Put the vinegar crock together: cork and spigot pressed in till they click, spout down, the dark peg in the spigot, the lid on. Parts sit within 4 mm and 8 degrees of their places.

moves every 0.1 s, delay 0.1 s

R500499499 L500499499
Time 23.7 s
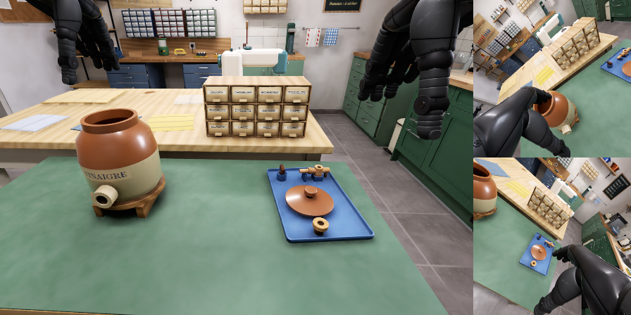C530 R542519312500600500505500600096t515488623i521606624m504606625r487607622l472604602e605506257 L443515349500600500495500400096t515512623i521394624m504394625r487393622l472396602e402515278

hold
Ri501500500r500489501l500498501
Ri502500500m501500500r500458494l502476507
Rm502500500r502436467l506446496
Rm502500500r503447447l507438468
Ri501500500r502475452l504461454
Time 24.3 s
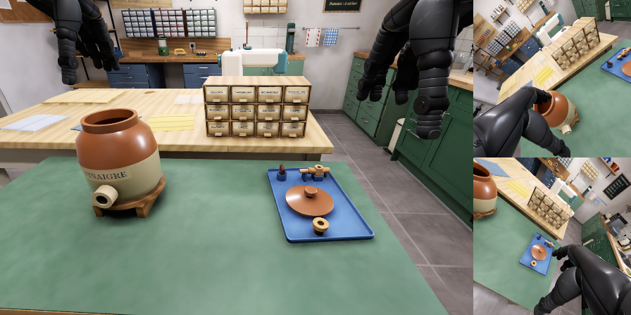C530 R542519312500600500505500600096t515488623i523605624m505606625r488565615l474579609e605506257 L443515349500600500495500400096t515512623i521394624m504394625r487393622l472396602e402515278

Rl501487464
Rl501500483
Rr500500498l501500495
Rl501500496
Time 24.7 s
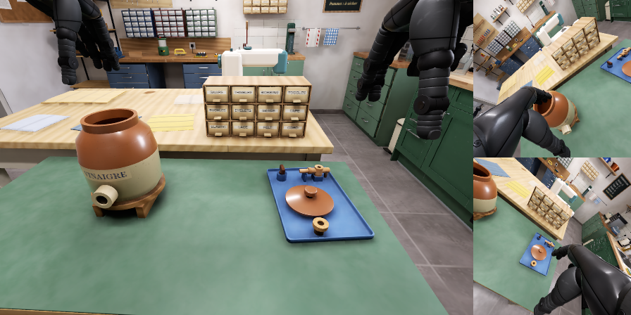C530 R542519312500600500505500600096t515488623i524605624m506606625r490540567l478539563e605506257 L443515349500600500495500400096t515512623i521394624m504394625r487393622l472396602e402515278

Rl500500498 Li501500500r500511501l500502501
Li502500500m501500500r500542494l502524507
Lm502500500r502564467l506554496
Li502500500r503553448l507562468
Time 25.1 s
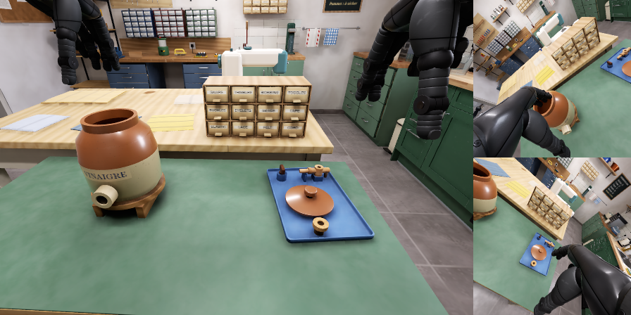C530 R542519312500600500505500600096t515488623i524605624m506606625r490540567l478539560e605506257 L443515349500600500495500400096t515512623i522395624m504394625r487408622l472401605e402515278

Lr502525453l504540454
Lr501504475l502513464
hold
Ri500498501 Li500502501r500500497l501499494
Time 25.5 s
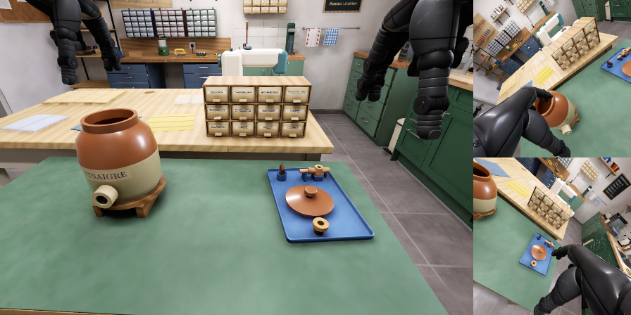C530 R542519312500600500505500600096t515488623i524605624m506606625r490540567l478539560e605506257 L443515349500600500495500400096t515512623i524395624m506394625r490460569l478462566e402515278

R505503502500501500500t500506501i500491501m500494500 L499500497t500494501i500509501m500506500
R512509508500503500500t500511501i500486501m500488500 L498502494t500489501i500514501m500512500
R521518516500505500500t500511501i500488500m500488500 L496505491t500489501i500512500m500512500
R527524523500507500500t500512500i500490499m500488500 L495508489t500488500i500510499m500512500
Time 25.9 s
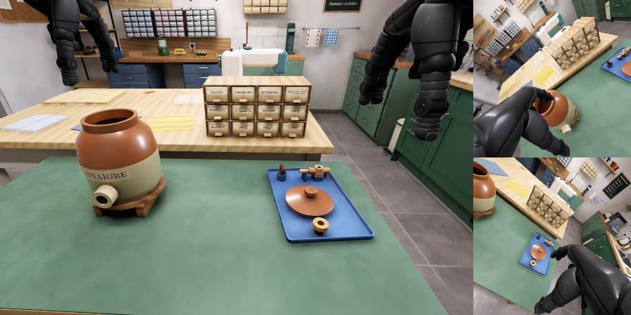C530 R544521313500600500507500600090t515493624i524596626m506601625r490540567l478539560e606507257 L443515349500600500495500400090t515507624i524404626m506399625r490460566l479461560e401515278

R533530528500509500500t500513500i500489500m500488500 L494509488t500487500i500511500m500512500
R536532531500510500500t500513500i500488500m500488500 L493510486t500487500i500512500m500512500
R538533532501510500500t500512500i500494500m500488500 L491511484t500487500i500513500m500512500
R538533532501510500500t500505500i500495500m500495500 L490513482t500488500i500510500m500512500
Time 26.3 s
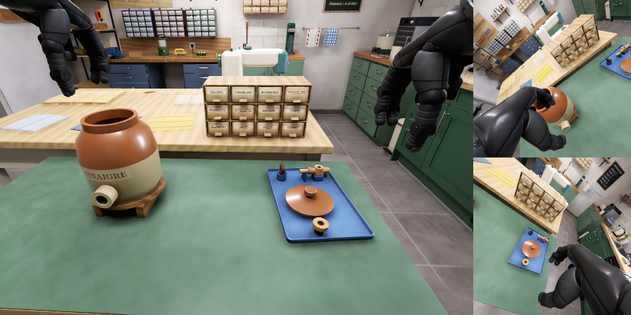C530 R555531323500600499517501599060t515509624i524582625m506585625r490540567l478539560e612514258 L441519345500600500495500400060t515491624i524418625m506415625r490460566l479461560e396518275

R537533531501510500500t500503500i500498500m500496500e510517502 L489515481t500491500i500505500m500505500
R537533531500510500500t500502500i500497500r500500499 L489515481t500498500i500503500m500505500
R537533532500510500500t501513498i500493499m500492498r500500498l501501498 L488516481t500498500i500501500m500503500
R537533532501510499500t500502500i500499500m500498500r500501500l501500500 L489515481t500497500i500503500r500500499l500500499
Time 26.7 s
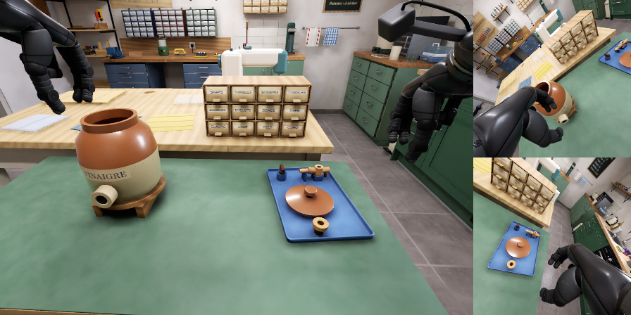C530 R569544336499600500530501595049t515515624i524578625m506579625r490540566l478539560e616521259 L437525338500600500495500400040t515480624i524427625m506425625r490460566l479461560e388523271

R537533532501510499500t500499500i500502500m500501500 L489515481t501486498i499508499m500507498r500500497l500500497
R537533531501510500500r500500501l500500501 L490513482t500498500i500501500m500502500r500499500l500500499
R538534532501511500500 L490512483t500502500i500498500m501499500r500500501
R537534531501510500500 L492511485e488508487
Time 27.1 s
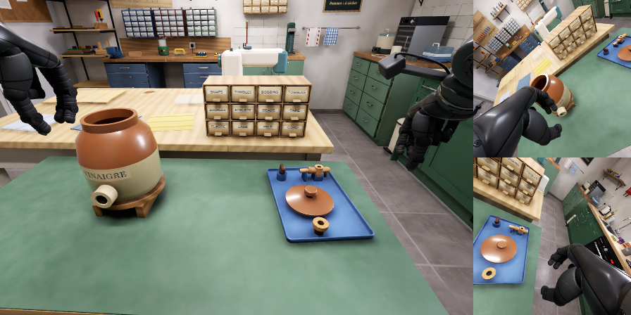C530 R584557348500600500542501591045t515517624i524577625m506577625r490540566l479539560e617528262 L432531331500600500495500400026t516472624i523433625m506431624r490460564l479461558e381528266

R537533532501510499500t500499500 L492510486
R537533532500510500500 L494508488i500499500
R536532532500510500500 L495506490
R537533532501510500500 L496505492
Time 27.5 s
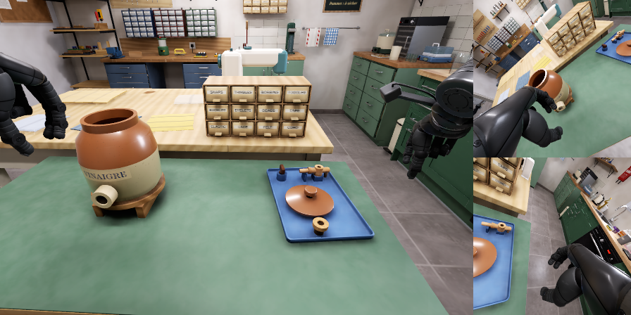C530 R598570360500600500554501584047t515516624i524578625m506578625r490540566l479539560e616534267 L429535327500600500495500400036t515478624i524428625m507428625r490460566l479461559e377531261

R535531531501510499500 L497503495
R533530528501509499500
R526524524501507500500
R521519518501506500500 L500499498
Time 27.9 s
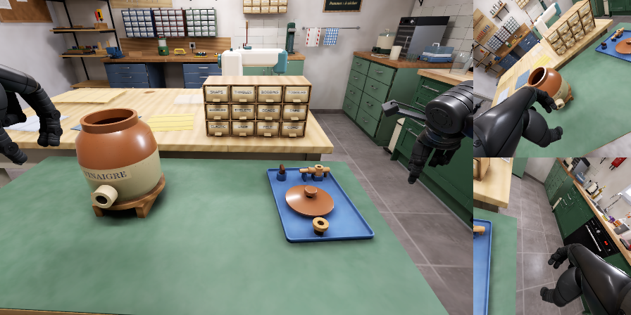C530 R611582372500600499564501577047t515516624i524578625m506578625r490540566l479539560e611540275 L428537325500600500495500400036t515479624i524428625m507427625r490460566l479461559e376533260

R513510512501504500500 L500499498
hold
hold
hold
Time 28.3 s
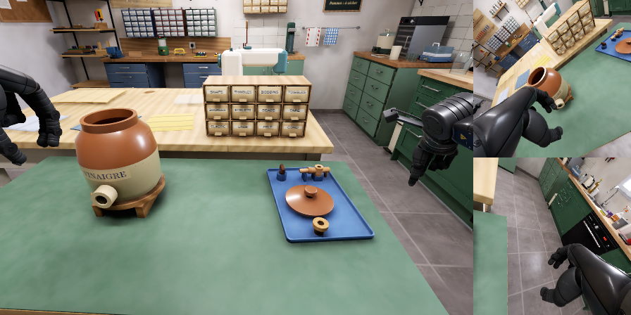C531 R618588378500600500568501573047t515516624i524578625m506578625r490540566l479539560e606543280 L428537324500600500495500400036t515479624i524428625m507427625r490460566l479461559e376533259

hold
R500499499
hold
hold
R500498498 L500498498
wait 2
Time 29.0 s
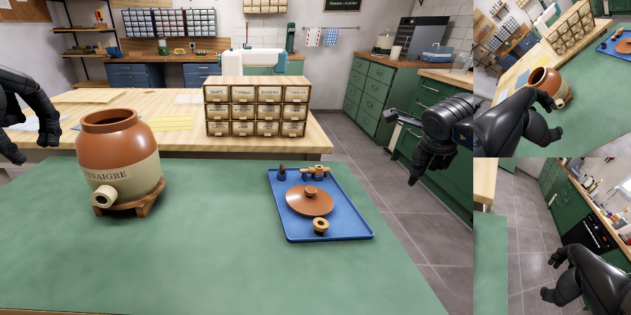C530 R617588378500600500568500573047t515516624i524578625m506578625r490540566l479539560e606543280 L428537324500600500495500400036t515479624i524428625m507427625r490460566l479461559e376533259

hold
hold
B500502499
B500508497
B500517493
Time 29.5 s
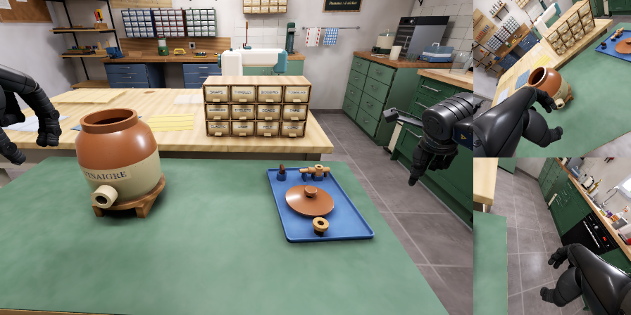C530 R617588377500600500568500573047t515516624i524578625m506578625r490540566l479539560e606543280 L428536324500600500495500400036t515479624i524428625m507427625r490460566l479461559e375533259

B500526489
B500535486
B500542483
B500549480
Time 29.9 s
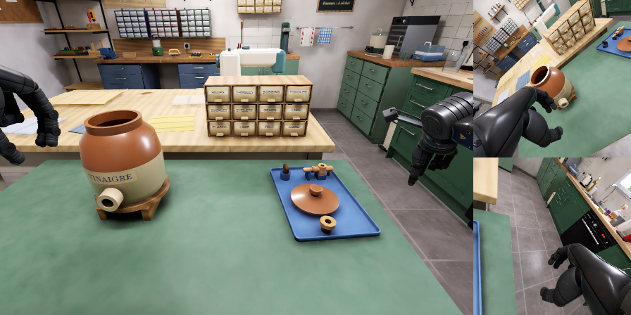C530 R617588378500600500568500573047t515516624i524578625m506578625r490540566l479539560e607543280 L428536324500600500495500400036t515479624i524428625m507427625r490460566l479461559e377533259

B500556477
B501561476
B501565474
B501568473
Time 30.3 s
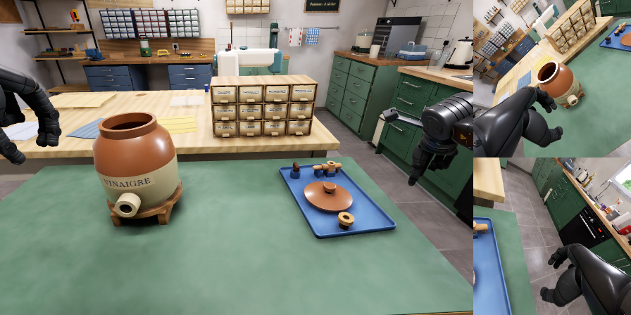C530 R617588378500600500568500573047t515516624i524578625m506578625r490540566l479539560e609543281 L428536324500600500495500400036t515479624i524428625m507427625r490460566l479461559e378533258

B501571471
B501571471
B501572470
B501570471
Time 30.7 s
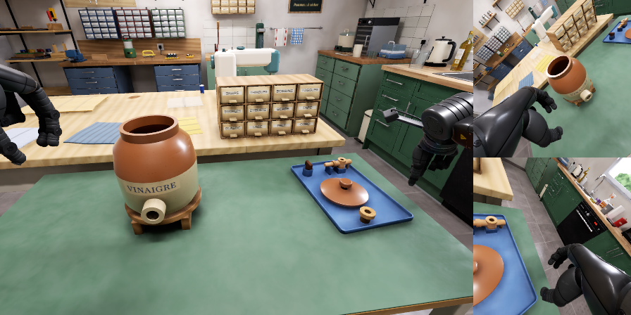C530 R617588378500600500568500573047t515516624i524578625m506578625r490540566l479539560e609543281 L428537324500600500495500400036t515479624i524428625m507427625r490460566l479461559e379533258

B501568473
B500565474
B500560475
B501555477
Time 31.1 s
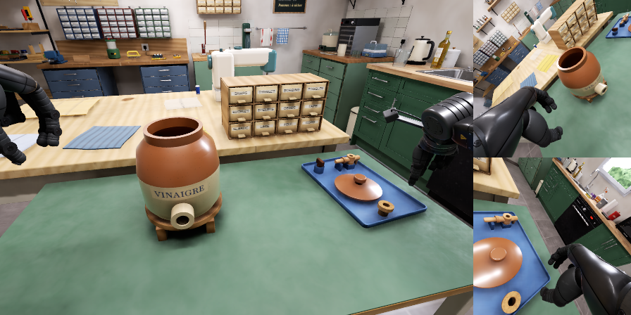C531 R618588378500600500568500573047t515516624i524578625m506578625r490540566l479539560e609543281 L428537324500600500495500400036t515479624i524428625m507427625r490460566l479461559e379533258

B501549480
B500543483
B500535486
B500526489
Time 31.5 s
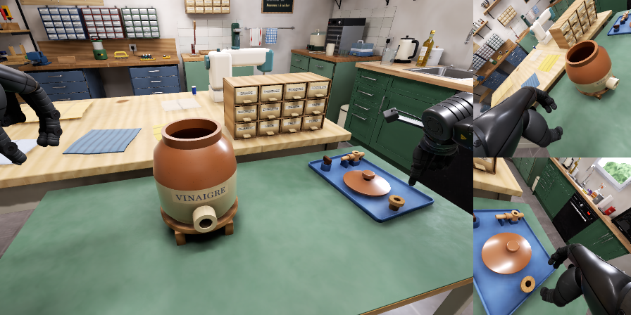C531 R618588377500600500568500573047t515516624i524578625m506578625r490540566l479539560e609543280 L428537324500600500495500400036t515479624i524428625m507427625r490460566l479461559e378532259

B500517493
B500508497
hold
hold
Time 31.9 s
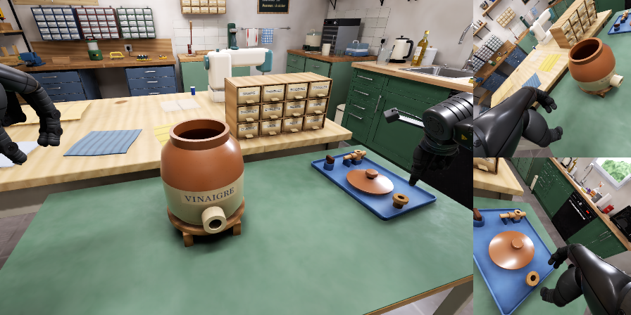C530 R618588377500600500568500573047t515516624i524578625m506578625r490540566l479539560e607543280 L429537324500600500495500400036t515479624i524428625m507427625r490460566l479461559e377532260

R499510501
R496521503
R496532504
R497533504500501500500
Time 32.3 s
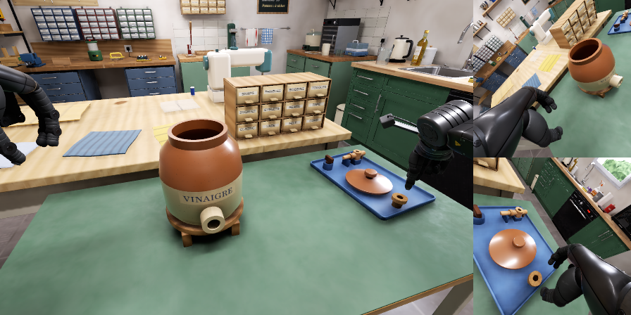C530 R617593378500600500568500573047t515516624i524578625m506578625r490540566l479539560e606545280 L428537324500600500495500400036t515479624i524428625m507427625r490460566l479461559e376533260

R498530503
R498525501
R499519500
R500516499
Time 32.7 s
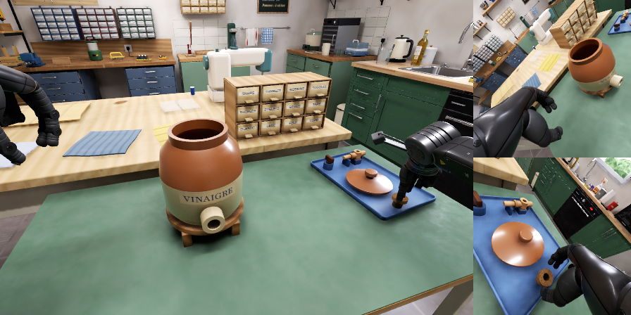C531 R616604380500600500569501573047t515516624i524578625m506578625r490540566l479539560e605550282 L428537324500600500495500400036t515479624i524428625m507427625r490460566l479461559e376533259

R500510499
hold
hold
hold
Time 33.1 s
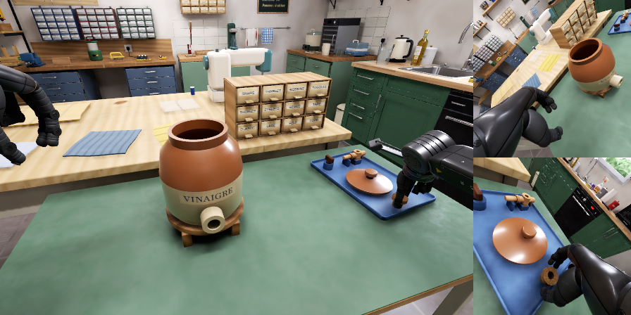C530 R616608380500600500569500573047t515516624i524578625m506578625r490540566l479539560e605552282 L428537324500600500495500400036t515479624i524428625m507427625r490460566l479461559e376533259

hold
hold
R500498499
hold
hold
Rt500505500i500495500m500495500
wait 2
Rt500504500i500496500m500495500
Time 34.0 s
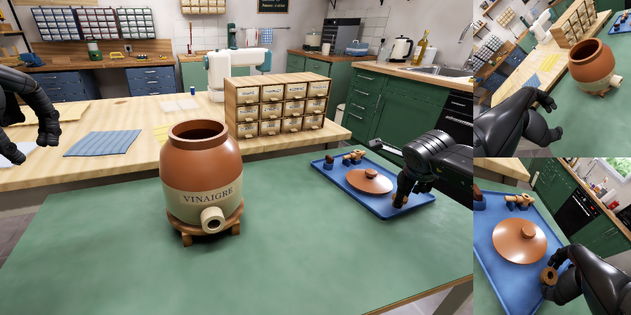C530 R616608380500600500569500573039t515520624i524574625m506574625r490540566l479539560e605552282 L428537324500600500495500400036t515479624i524428625m507427625r490460566l479461559e376533259

Rt500504500i500496500m500495500
Ri500496500
Rt500499500i500496500m501500500
Rt500503500i500499500m500499500
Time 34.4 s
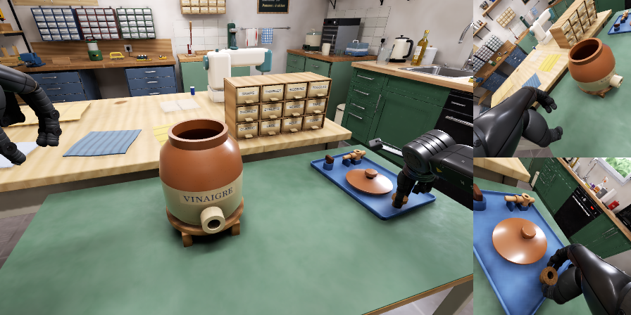C530 R616608380500600500569500573034t515522624i524570625m506570625r490540566l479539560e605552282 L428537324500600500495500400036t515479624i524428625m507427625r490460566l479461559e376533259

Rt501511498i500497499m500496498r500501498l500500498
Rt501517497i499495499m500493498r500500497l501500497
Rt501512497i499495499m500494498
Rt501512498i499493499m500493499r500500497l501501497
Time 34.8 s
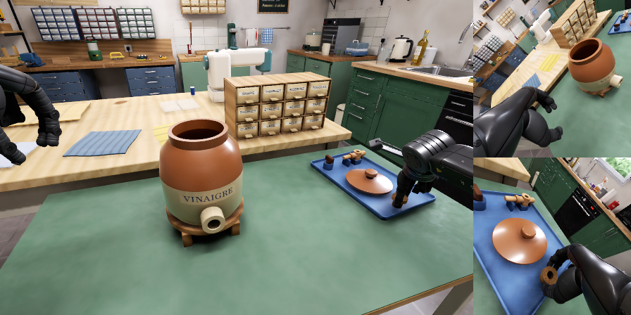C530 R616608380500600500569500573031t515524624i524570625m506570625r490540564l479539558e605552282 L428537324500600500495500400036t515479624i524428625m507427625r490460566l479461559e376533259

R500496498m500493498r500500497 L502499500
R500492498t500512497l500500498 L504499504501501500500
R500485499t500513497r500500497l500500498 L507499507502502500500
R500479499501501501500t501514497l500500498 L509498510503503499500
